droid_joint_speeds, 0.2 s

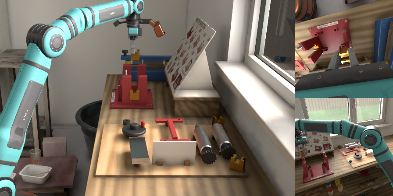R joints -75 26 59 0 94 52, 281 821 1015, 0 0 -100, -40 92 0, 27. Base. Camera 994 -901 1459, -32 88 -35, 94 35 2

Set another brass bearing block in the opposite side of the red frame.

[-0.01, 0.01, 0.10, 0.00, -0.10, 0.01, 1.00, 0.000, 0.000, 0.00]
